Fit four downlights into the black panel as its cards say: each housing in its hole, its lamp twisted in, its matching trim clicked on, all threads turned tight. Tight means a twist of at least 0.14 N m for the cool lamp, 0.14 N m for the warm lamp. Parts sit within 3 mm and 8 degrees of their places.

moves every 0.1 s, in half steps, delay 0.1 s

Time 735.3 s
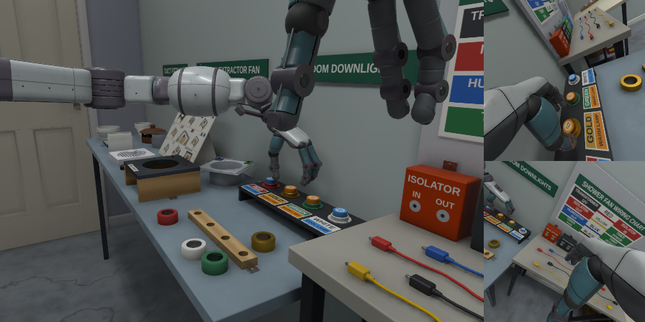C515 R522506318499600500586501551119t521486652i530630654m506630655e460458196 L533568469502600502417500556070t522488653i530397655m506397654e401510492

L461520411498492499500e472492514
L460522406498492499500
L459524403497492501500
L459524403497490501500
L457526402498490499500
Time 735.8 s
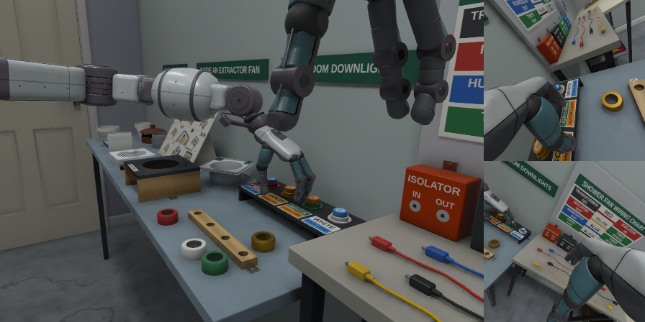C515 R522506318499600500586500551119t521486652i530630654m506630655e460458196 L524572447502600502413501550074t521490654i530395655m506395654e395508495

L459524403498492499500e497500501
L461522407498492499500
L467518421497492501500
L474518438
L484510462500498500500
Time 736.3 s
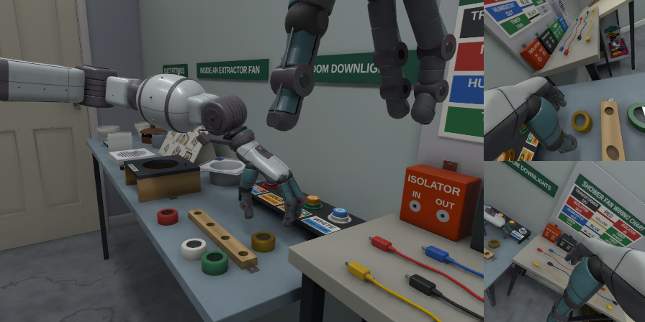C515 R522506318499600500586501551119t521486652i530630654m506630655e460458196 L514578423503600501409502542074t521490654i530395655m506395654e394509495

hold
hold
hold
hold
L500514500t500497500i500503500m500503500
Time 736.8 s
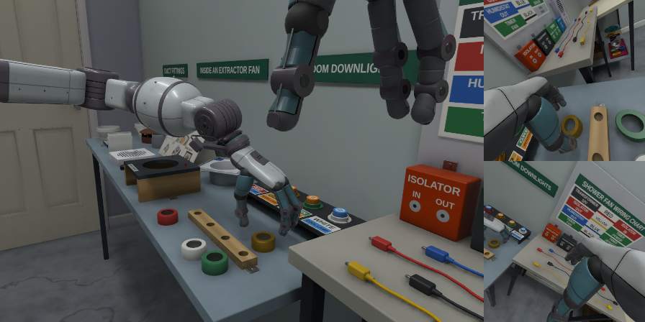C515 R522506318500600500586500551119t521486652i530630654m506630655e460458196 L512579419503600501409502542074t521490654i530395655m506395654e395511495

L499528502t500495500i500505500m500505500
L499538502499500502500i500505500m500505500e501512498
L499534502t500496500i500505500m500505500
L500528500t500497500i500505500m500505500
L500522500t500496500i500505500m500505500
